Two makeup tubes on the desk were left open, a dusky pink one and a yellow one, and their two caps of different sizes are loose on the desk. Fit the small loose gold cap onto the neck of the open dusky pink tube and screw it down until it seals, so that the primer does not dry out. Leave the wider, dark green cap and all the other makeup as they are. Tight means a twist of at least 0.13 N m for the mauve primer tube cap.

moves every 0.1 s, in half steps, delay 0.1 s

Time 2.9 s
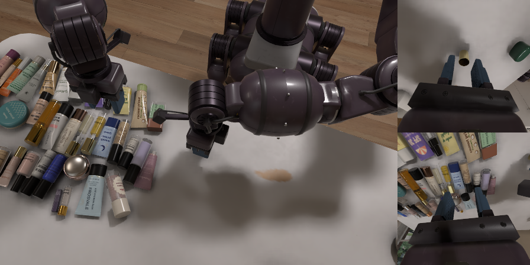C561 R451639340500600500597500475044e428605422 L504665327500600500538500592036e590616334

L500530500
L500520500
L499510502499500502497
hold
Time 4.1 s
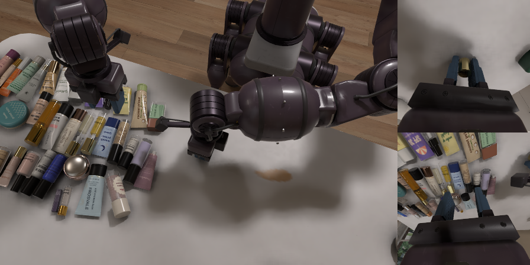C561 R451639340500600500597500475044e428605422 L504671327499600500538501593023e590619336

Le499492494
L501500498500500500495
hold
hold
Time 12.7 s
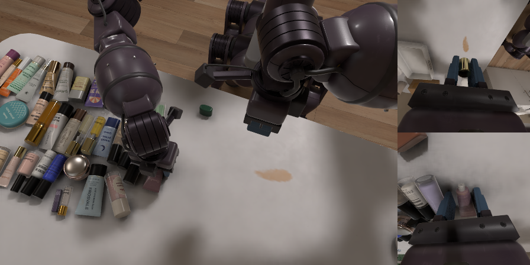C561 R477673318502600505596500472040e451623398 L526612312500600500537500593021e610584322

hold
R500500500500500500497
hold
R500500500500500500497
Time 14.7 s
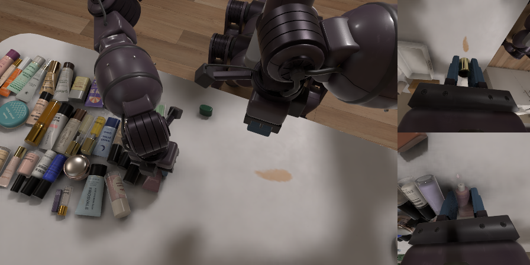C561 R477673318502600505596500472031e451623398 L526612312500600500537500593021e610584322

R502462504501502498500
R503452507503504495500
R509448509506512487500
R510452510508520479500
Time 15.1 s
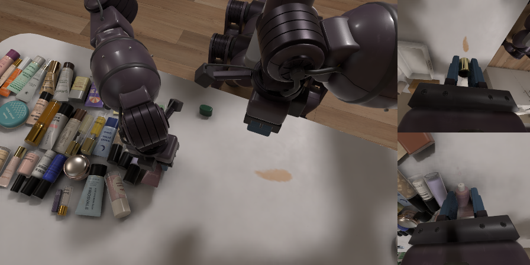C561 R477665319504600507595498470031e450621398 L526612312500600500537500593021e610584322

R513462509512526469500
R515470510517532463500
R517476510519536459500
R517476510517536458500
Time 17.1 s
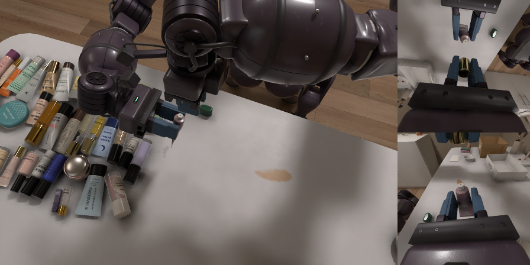C561 R492635324593512465467487407031e454649423 L495613324500600500537500593021e582582330

R504484501510522475500 L477512508
R502488501506514485500 L485508507
R501492498501506491500 L493504503
hold
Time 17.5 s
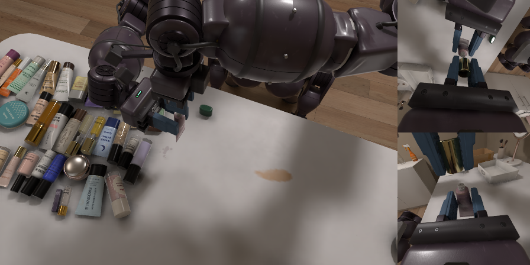C561 R492632325588501453453500412031e457654429 L491615325500600500537500593021e577583333

R500502500
hold
hold
hold
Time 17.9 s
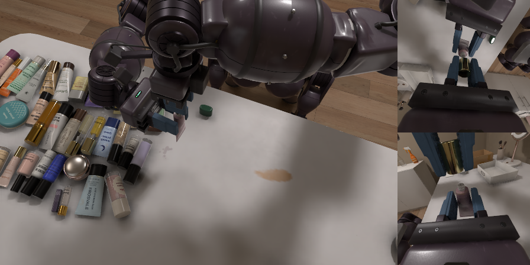C561 R492632325588500453453500412031e458655430 L491616325500600500537500593021e577583333

L500500500
hold
hold
hold
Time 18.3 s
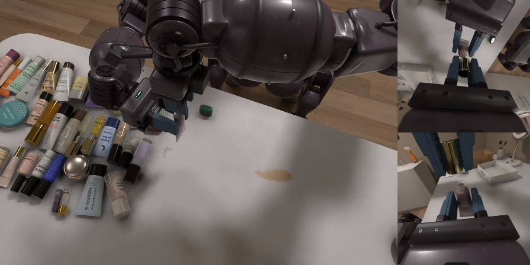C561 R492632325588500453453500412031e458655429 L491616325500600500537500593021e577583333

L501506498
L502510497
L502514497
L501514496
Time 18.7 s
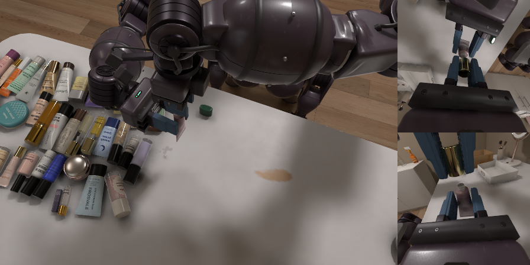C561 R492632325588500453453500412031e458655429 L491617325500600500537500593021e577584333

L501516498
L501516498
L500512500
L500508500
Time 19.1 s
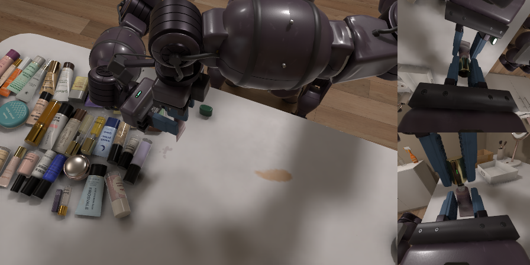C561 R492632325588500453453500412031e458655429 L491620325500600500537500593021e577586333

L500512500
L500522500
L500518500
hold
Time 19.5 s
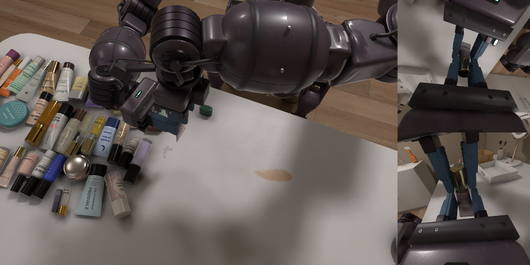C561 R492632325588500453453500412031e458655429 L491623324500600500537500593021e577587333

R502498501500500500509
R502498501
L500502500
hold
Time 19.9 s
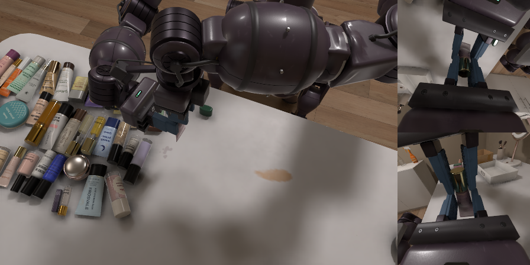C561 R492632325588500453453500412031e458655430 L491623325500600500537500593021e577588333

hold
hold
hold
hold
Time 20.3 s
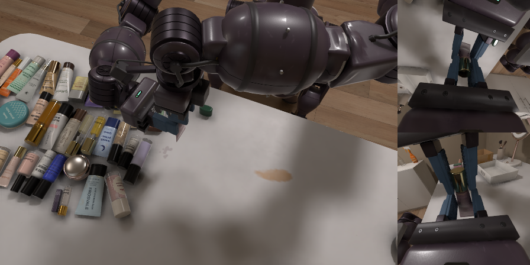C561 R492632325588500453453500412031e458655430 L491623325500600500537500593021e577588333

R500500500500496500490 L500502500500524500490
R502498501500492500500 L500502500500550500500
R501498498500488500500 L500502500500580500500e500492500
R503500500503482500500 L499504502500602500500
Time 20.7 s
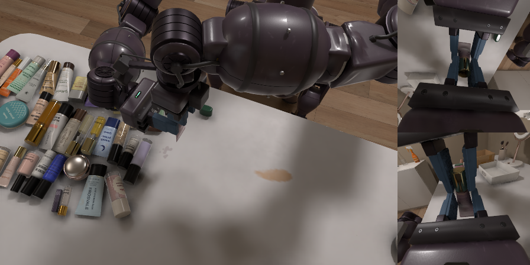C561 R492632325590500455455500410031e458655429 L491623324500600500556500583021e578588333

R500498500500480500500 L499500502500614500500
R500500500500480500500 L500502503502618501500
R498500496500480500500 L500502503503618500500e501492498
R498500496503482500500 L500502503501618498500
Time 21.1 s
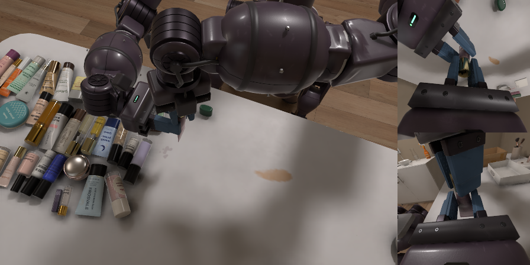C561 R493632325595500469469499405030e458652424 L491624324499600499598501519021e578587333

R497498498503482500500 L502500504501618498500
R496500499502482501500 L504502505501618498500
R495500497500482500500 L503502502502618497500e500492500
R494500498500482500500 L503502502501618496500
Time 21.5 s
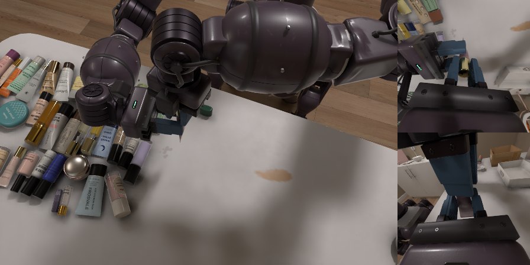C561 R493632325598500482482500402030e458649419 L491624324498600499581501442021e578586333

R494498498502482501500 L503500502501616496500
R494500498502482501500 L506502502500616497500
R494500498500480500500 L506502499501616498500
R494500501500480500500 L506502499501618496500e500492500
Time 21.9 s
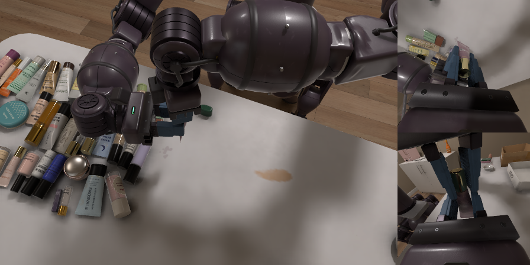C561 R493632325600500495495500400030e458646413 L491624325498600499514500401021e578585333

R494500501500480500500 L504500498501618496500
R496500502499480502500 L504500498500618497500
R496500502499480502500 L504502498501616498500
R496502502499480502500 L504502498501616498500e500494500
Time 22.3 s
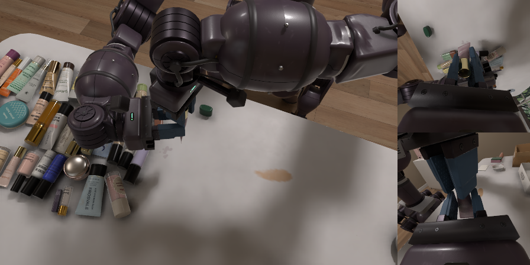C561 R493632325600500509509501400030e459642407 L491624325499600499437499422021e578584332

R496500502497480500500 L504500498501616498500
R496498502497480500500 L504498498501618498500
R499502502497478500500e504474471 L504502498501618498500
R496504502498478499500 L502502497501616498500
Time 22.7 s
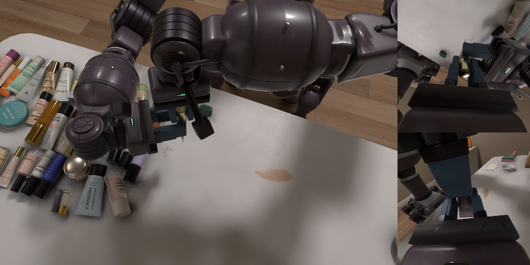C561 R493632325598500522522501402029e461637401 L491624325499600500400499492021e578583332

R497500500499480502500e498468472 L502500497501616498500e498492499
R499498502499482502500e496464475 L504498498501614498500
R499498502499486502500 L503498500498606499500
Re494482491 L500502500498594499500
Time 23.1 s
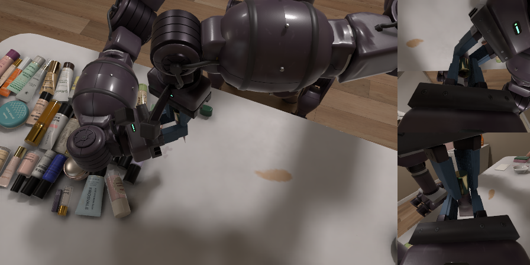C561 R493632325594500535535500406029e461632395 L491624325499600500424499565021e578582332

L500502500498576499500
L500498500498560499500
L502498501498544499500
L502500501500534497500
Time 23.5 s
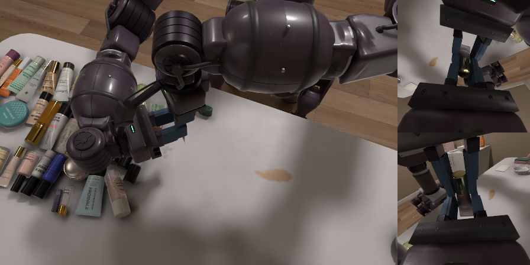C561 R493632325594499535534499406030e460630395 L491624324498600500462499593021e579583332

L499502502499522494500
hold
hold
L500498500
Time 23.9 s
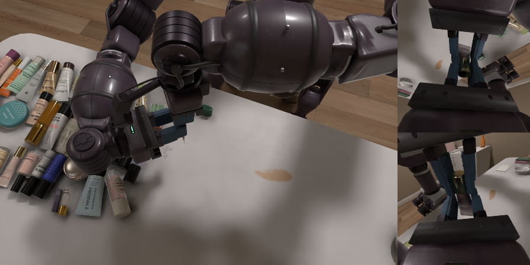C561 R492632325593498536536500407029e460630395 L491624325499600500473500596021e578583332

hold
L500500500501500498513
hold
R502500501
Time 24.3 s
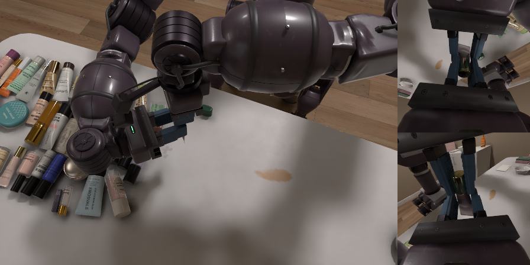C561 R492632325593499536536500407029e460630394 L491624325499600500473499596021e578583332

hold
hold
hold
hold
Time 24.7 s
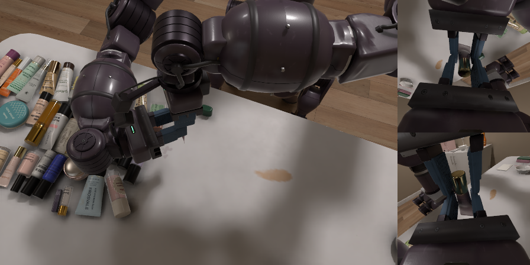C561 R492632325593499537537500407029e460629394 L491624325499600500474500596034e578583332

hold
R503498500499500502500 L500490500500500497505
L500478500500500497506
R500500500 L510464500
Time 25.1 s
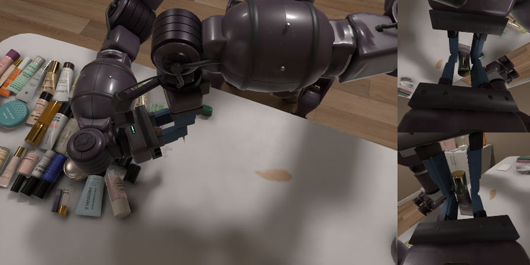C561 R493632325593500537537500407029e460629394 L491623325499600500473500596034e578583332

R497504500496498502500 L526460498
R496510499490494507500e489476492 L554466496e553478474
R496516499481488516500e478452487 L580478498e579484465
R490524500472484526500e472434480 L599486499
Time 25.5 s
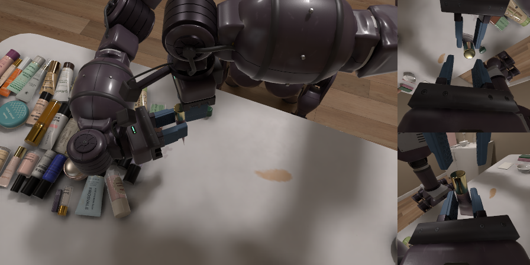C561 R492633325592505539539497408029e460628393 L498616324500600500473500596040e583579330

R487532498464478533500e482434477 L604492498
R482536497461476538500e488444479 L604496498
R482538497461474538500e488450486 L599496499
R482536497459474537500e486456492 L579496499
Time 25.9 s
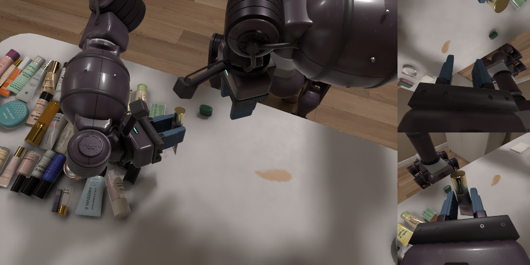C561 R489640325581535547554486417029e456616390 L519615324500600499473501596040e603578323

R481534496459474537500e484464498 L554496499
R480536493459474537500 L526500498
R480536491459474537500 L508502499
R481534492459474537500
